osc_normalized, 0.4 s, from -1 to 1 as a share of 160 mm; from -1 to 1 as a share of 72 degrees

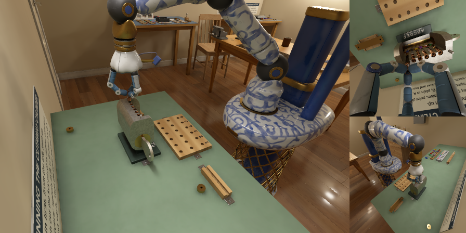R 596 -112 190, 0 0 -100, 74 67 0, 6, tips 0 -10 132, 9 5 132, -10 6 131. Base. Camera 767 443 514, -44 -69 -58, -87 49 7

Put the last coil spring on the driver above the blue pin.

[-0.002, 0.002, -0.039, 0.000, 0.000, 0.000, 1.00, 0.000, 0.000, 0.000, 0.000, 0.000, 0.000, 0.000, 0.000, 0.000, 0.000, 0.000, 0.000]
